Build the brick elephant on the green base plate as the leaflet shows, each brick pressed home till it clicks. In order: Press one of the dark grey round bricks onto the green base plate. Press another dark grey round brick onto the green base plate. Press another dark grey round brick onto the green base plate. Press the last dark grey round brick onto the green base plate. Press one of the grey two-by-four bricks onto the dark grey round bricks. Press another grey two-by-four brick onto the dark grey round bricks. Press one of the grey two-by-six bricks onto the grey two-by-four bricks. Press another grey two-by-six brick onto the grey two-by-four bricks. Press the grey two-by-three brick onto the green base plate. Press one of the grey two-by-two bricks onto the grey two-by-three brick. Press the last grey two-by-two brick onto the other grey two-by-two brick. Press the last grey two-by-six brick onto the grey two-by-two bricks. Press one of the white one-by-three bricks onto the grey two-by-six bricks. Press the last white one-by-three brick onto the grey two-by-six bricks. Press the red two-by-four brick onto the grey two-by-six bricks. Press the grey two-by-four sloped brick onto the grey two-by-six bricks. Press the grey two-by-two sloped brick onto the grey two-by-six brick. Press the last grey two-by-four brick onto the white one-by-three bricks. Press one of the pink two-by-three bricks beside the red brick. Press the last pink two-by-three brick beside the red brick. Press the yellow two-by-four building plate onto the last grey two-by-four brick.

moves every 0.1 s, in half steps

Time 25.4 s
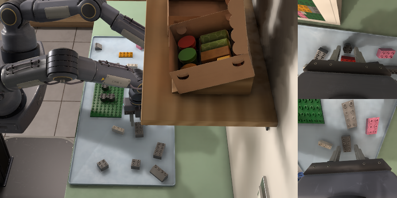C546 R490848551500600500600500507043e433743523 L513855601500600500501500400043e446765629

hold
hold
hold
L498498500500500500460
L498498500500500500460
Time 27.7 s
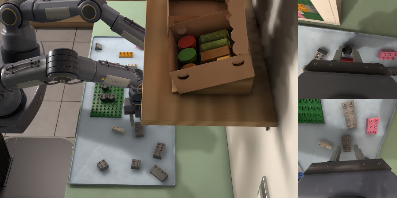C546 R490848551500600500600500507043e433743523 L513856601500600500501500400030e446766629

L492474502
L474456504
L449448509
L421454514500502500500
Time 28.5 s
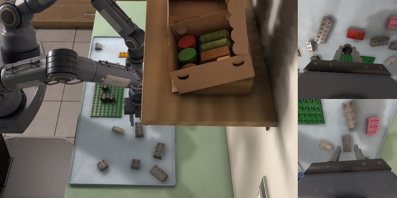C546 R490848551500600500600500507043e433744523 L485844606500600500499500400030e435737637

L391498517
L393504517500502500500
L401506517
L429510514500502502500
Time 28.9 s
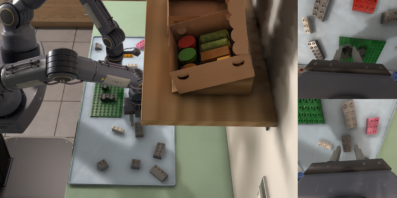C546 R490848551500600500600500507043e433743523 L465845609501600500498500400030e426726639

L456512507
L478508503
hold
hold
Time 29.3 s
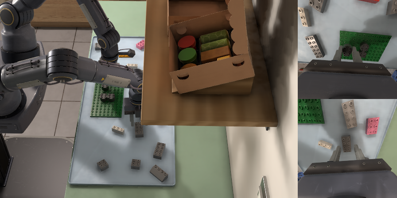C546 R490848551500600500600500507043e433743523 L461847609500600501497501400030e425725639

hold
hold
hold
L500500500
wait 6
R496510501 L500506500500500498500
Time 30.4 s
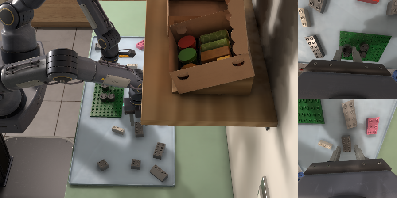C546 R490848551500600500600500507043e433743523 L462847609500600501497501400030e425725638

R494522501 L500514502
R494530501 L499520502
R496530501 L499522502
R498526500 L496520501
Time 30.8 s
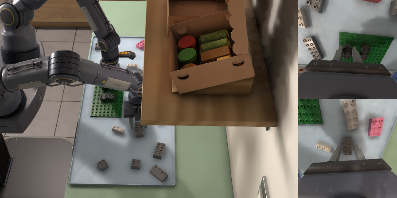C546 R490853552500600500600500507043e434746523 L462851609500600500497500400030e427727637

R500518498500500500460 L496516501
R498508500500500500460 L496510499
R498502500500500500460
R498498500500500500465 L498502500
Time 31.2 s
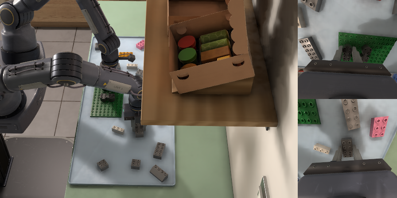C546 R490856551500600500600500507031e435748523 L461853609501600500497500400030e428729636

L498502500
L498506500
L498510500
R499500502 L498514500
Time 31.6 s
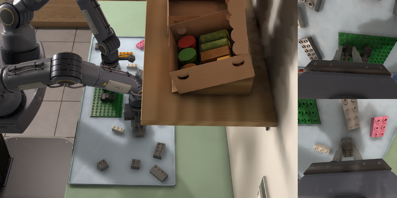C546 R490856551500600500600500507031e435748523 L461854609501600500497500400030e428729636

L498518500
hold
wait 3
L498506500
L498500500500498500514
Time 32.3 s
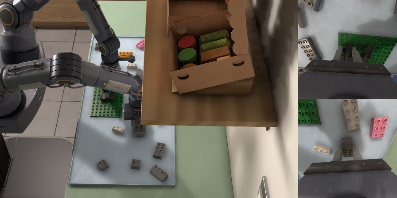C546 R490856551500600500600500507031e436748523 L461855609501600500497500400030e429730636

L498498500500498500513
hold
hold
hold
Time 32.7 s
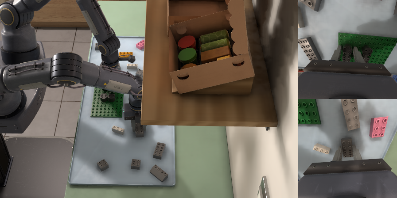C546 R490856551500600500600500507031e435748523 L461855609501600500498500400043e429729636

hold
L498498500
R498488499 L498488500
R495476503500502498500 L501474504
R487458522500516498500 L514460521500498500500
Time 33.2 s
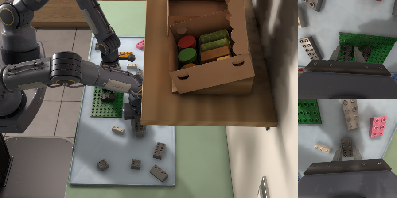C546 R490854551500600500600500507031e435746523 L462852609500600501498501400043e428728636

R475450541500532500500 L530454544500494500500
R468456560500546500500 L547464571500492500500
R462472569500556500500 L559478586500488500500
R458484572500558502500 L565490595500488500500
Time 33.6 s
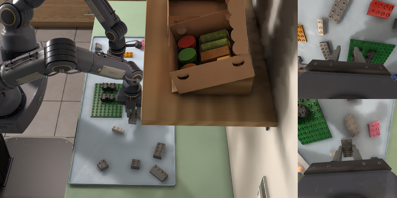C546 R484846562501600500597499477031e431738530 L470845622500600501503500400043e427726647

R458486572500560502500 L567494594500488500500
R460490570500558500500 L565496593500488500500
R458492572500560500500 L565498593500488500500
R458494572500560500500 L565498593500488500500
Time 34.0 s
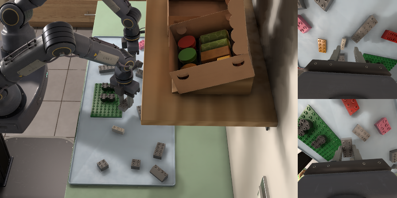C546 R477844575501600500583499444031e429732542 L483845639500600500511500401043e430731657

R460496570500558500500 L564500591500488498500
R458498570500558500500 L565500593500486498500
R458498570502560500500 L565502593500488500500
R457498573502560500500 L567502594502488500500
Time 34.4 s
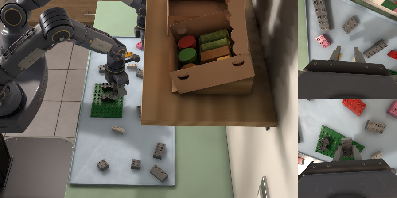C546 R468844591501600500548500412031e425729556 L498845660500600499521500402043e434740665

R460500570500558500500 L564506591501488498500
R460504570500558500500 L564508589501488498500
R462506563500554500500 L558510582500488500500
R472508546502540500500 L544510559500492500500
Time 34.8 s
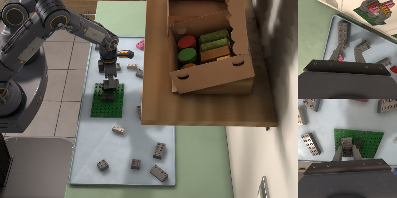C546 R460845606501600499510499400031e421728569 L511847679500600500529500404043e440754671

R481508530502526500500 L526510539
R490506511502512500500 L512504514501498498500
R495502503500504500500
R498500499
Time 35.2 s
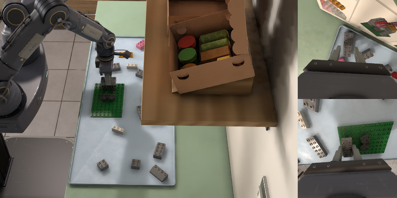C546 R457846610501600500497500400031e419728574 L515848684500600500531500405043e442761672

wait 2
L498498499
R499498496
L497496497
R499498496
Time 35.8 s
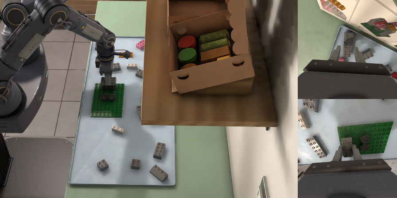C546 R458846610501600500497500400031e419728574 L515848684500600500531500405043e442761672

hold
hold
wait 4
R497506497
R495512497
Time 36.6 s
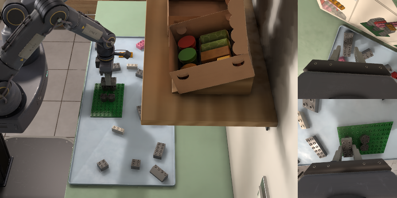C546 R458847609501600500498500400031e419729574 L515848684500600500531500405043e442760672

R495512497500500502500
R498506499
R500502500 L498498499
R498502500
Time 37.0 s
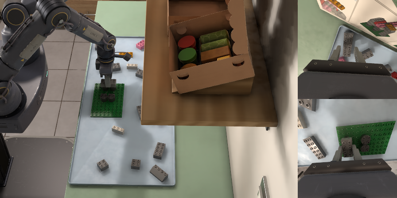C546 R457849609500600500497500400031e421730574 L515848684500600500531500405043e442760672

R498506499
R498510499
R498516499
R498522499
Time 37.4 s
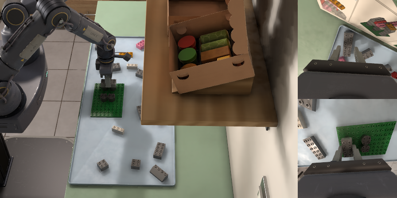C546 R457849609500600500498500400031e421730574 L514848684500600500531500405043e442761672

hold
hold
hold
R497508497
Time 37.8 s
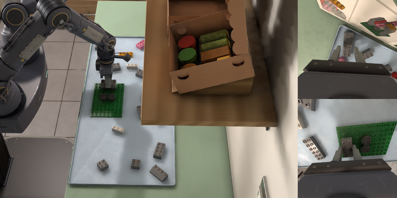C546 R457850609500600500498500400031e421731575 L514848684500600500531500405043e442761672

R497500497500500500514
R498498499500500500512
hold
hold
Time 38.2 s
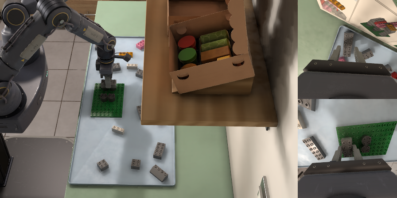C546 R457850609500600500498500400040e421731574 L515848684500600500531500405043e442761672

hold
hold
R497498497
R497488497
R501476496
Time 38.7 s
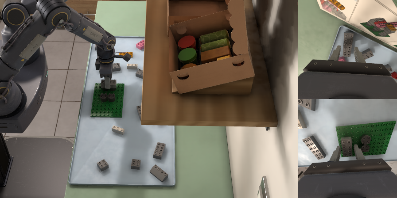C546 R457848609500600500498500400043e421730574 L515848684500600500531500405043e442760672

R515460484502496500500
R531454467502492500500
R550468446500490500500
R563488432500488500533
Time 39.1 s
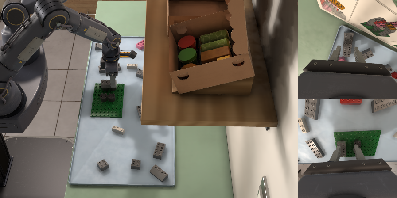C546 R465842602500600500503500400043e421727567 L515848684500600500531500405043e442760672

R572502424500486500500
R573506422500484500500
R572510424500484500500
R574514424500484498500
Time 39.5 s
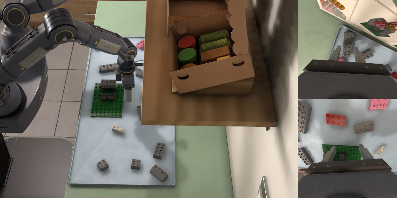C546 R480843586500600501514501401076e428732557 L515848684500600500531500405043e442760672

R568518427500484498500
R565520430500486498500
R547520449500490500500
R528516470
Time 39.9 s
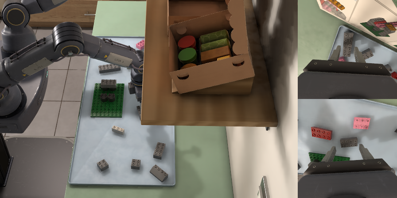C546 R492847574500600500523500403076e434740549 L515848684500600500531500405043e442760672

R511510487
hold
hold
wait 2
R496510499
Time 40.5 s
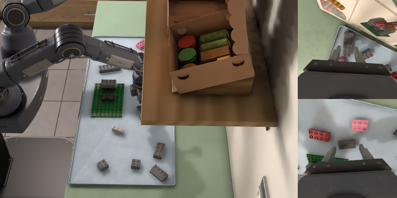C546 R493848573500600500523500403076e435742549 L515848684500600500531500405043e442760672

R494522500
R496530499
R498528499
R498524499
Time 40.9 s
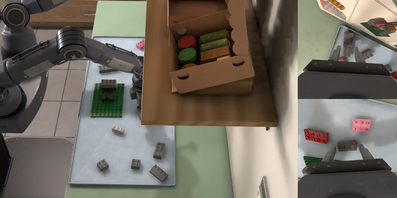C546 R493853574500600500523500403076e437745549 L515848684500600500531500405043e442760672

R498518499
R498510500 L498498499
hold
hold
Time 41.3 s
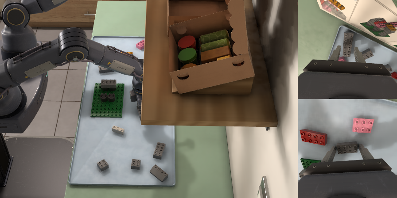C546 R493856574500600500523500403076e438746550 L515848684500600500531500405043e442760672

R498498499500500500460
R498498499500500500460
R500498498500500500460
hold
R498498499500500500460
R498498499500500500490
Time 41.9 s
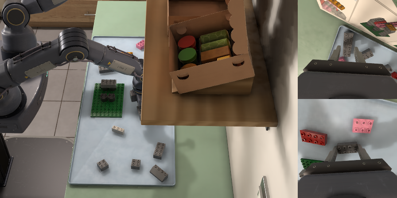C546 R493856574500600500523500403063e438746550 L515848684500600500531500405043e442760672

R498498499500500500490
R498500499500500500490
hold
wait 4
R498488499
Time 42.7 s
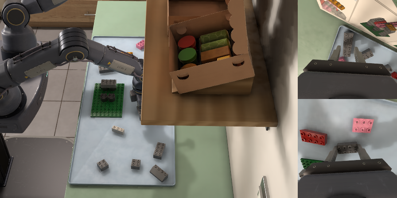C546 R493856574500600500523500403063e438746550 L515848684500600500531500405043e442760672

R496476501500496500500
R482460509500480498500
R461454518500464500500
R447460528500450500500e478462485
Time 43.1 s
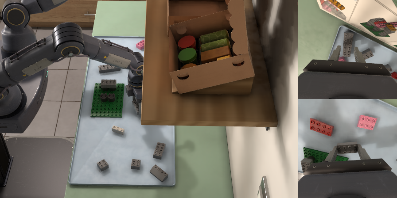C546 R488848576500600500539500408063e434740549 L515848684500600500531500405043e442760672

R443474529500442500500e482472486
R441484529500438500500
R440488532500438500500
R438490532500438502500
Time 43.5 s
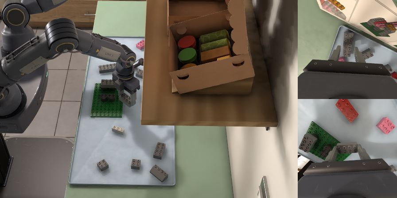C546 R476845583500600500574499433063e430734547 L515848684500600500531500405043e442761672

R440492532500440502500
R440494532500438500500
R440496532500438500500
R441500529500440500500
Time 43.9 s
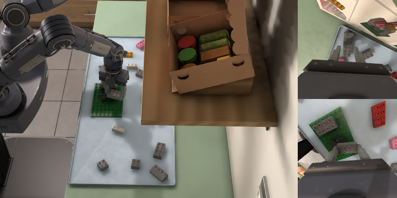C546 R464844589500600500596500471063e428731547 L515848684500600500531500405043e442761672

R445504526500446500500
R458506521500458500500
R472508513500474502500
R487506505500488502500
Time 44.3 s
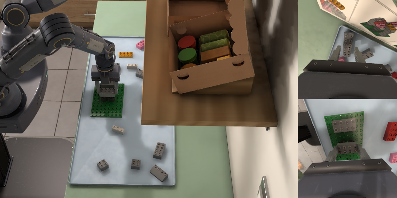C546 R457846593499600500600501497063e427730548 L515848684500600500531500405043e442761672

hold
hold
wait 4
R500506500 L496508499
R498512500 L495520497
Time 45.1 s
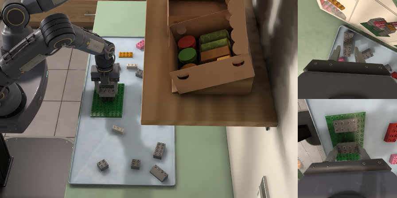C546 R457846593499600500600501498063e428731548 L515848684500600500531500405043e442761672

R498512500 L495530497
R498504500501500498500 L498528499
R500502498 L498524500
R500502498 L498516499500500500460
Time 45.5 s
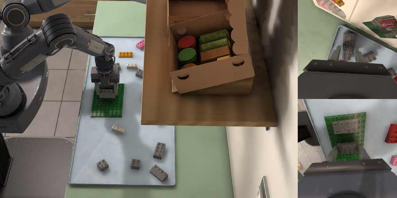C546 R457848594500600500600500498063e428731549 L514855684500600500531500405043e443764672

R498506499 L498508499500500500460
R498510499 L498502499500500500460
R498516499
R498522499
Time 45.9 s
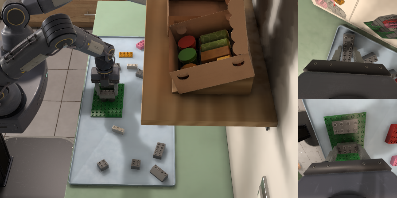C546 R457849594500600500600500498063e429732549 L514856684500600500531500405031e443765672

L500500498500500500469
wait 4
R498516499
hold
hold
R498508499
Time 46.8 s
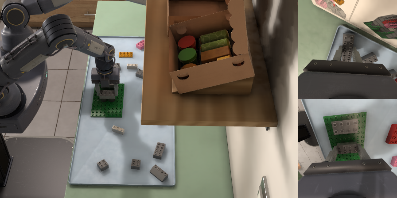C546 R457850594500600500600500498063e429732550 L514856684500600500531500405031e443766672

R498500499500500500514
R498498499500500500512
hold
hold
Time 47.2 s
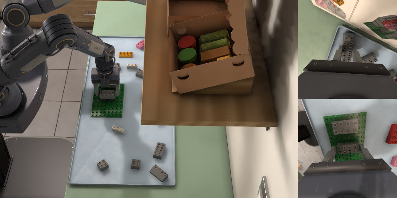C546 R457850594500600500600500498075e429732549 L514856684500600500531500405031e443765672

R498496499 L498498499
R498488499 L498488499
R499476494 L495472497500502500500
R508462473500502500500 L485440483500510498500
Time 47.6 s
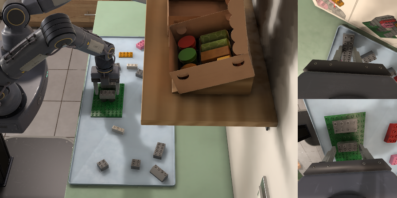C546 R457847593500600500600500498075e428731549 L514853683500600500530500405031e443764672

R516458449 L473418466500522500500
R525468419500504500500 L454418441500538500500
R533484403500504500469 L441440422500550500500
R537496394500504500500 L432462412500558500500e461422491
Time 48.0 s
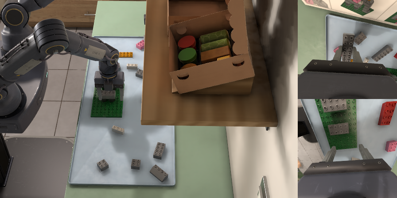C546 R463841576500600500600500495075e424728537 L505839671501600500502500400031e436745670

R538500391500504500500 L429472407500562502500e463434491
R537502394500504500500 L427482407500562502500
R535504394500506500500 L427488407500562500500
R537506394500506498500 L426492405500562500500
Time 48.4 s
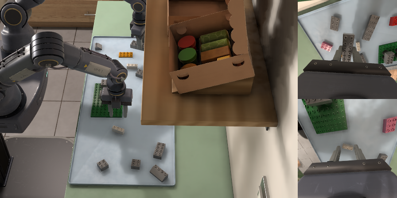C546 R471842554500600500600501492044e423729524 L490836652501600500458500409031e428732668

R536506396500504498500 L429494409500562500500
R536508396500504500500 L429498409500562502500
R537508394500504500500 L427502407500562502500
R536510396500504498500 L429504407500560500500
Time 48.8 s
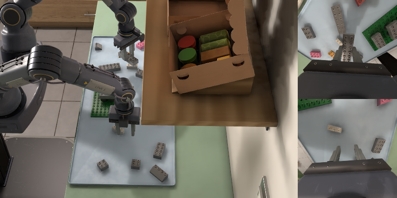C546 R479844533500600501599500489044e422733514 L476836632500600500423500436031e424726663

R538510396500506498500 L429506407498562500500
R535514400 L429510409500562500500
R534516405498504500500 L429512407500562500500
R524516430 L427516409500560500500
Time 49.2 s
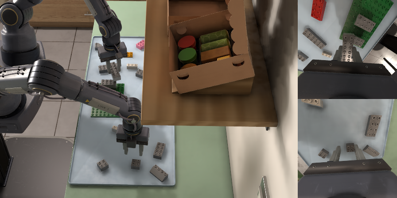C546 R486847513500600500599500486044e423741506 L462838613501600500403501475031e424724656

R514512457500502498500 L434516418499556502500
R504506483 L449516439500542500500
L467514461500528500500
L486508485
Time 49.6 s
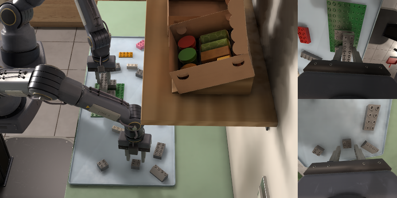C546 R488848509500600501599500485044e424743504 L453841601500600500400500502031e426725648

L495504497
hold
L499498502500500500500
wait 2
R499498504
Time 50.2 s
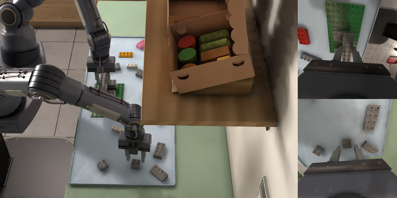C546 R488848509501600500599500485044e424743504 L453841601500600500400500502031e426725648

L499500504
R499498504
hold
L499498502
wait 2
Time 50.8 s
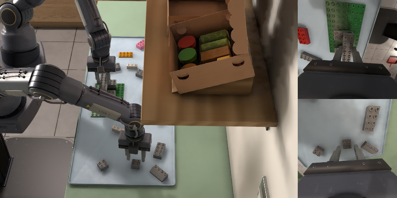C546 R488848509501600500599500485044e424743504 L453841602500600500400500502031e426725649

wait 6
L500506498
L500512498498502500500
L500510498
L498504500
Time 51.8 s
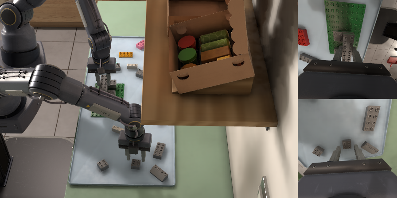C546 R488848509501600500599500485044e424743504 L453843602500600500400500503031e427727648

L498502500500500498500
L498504500
L498508500
L499510502
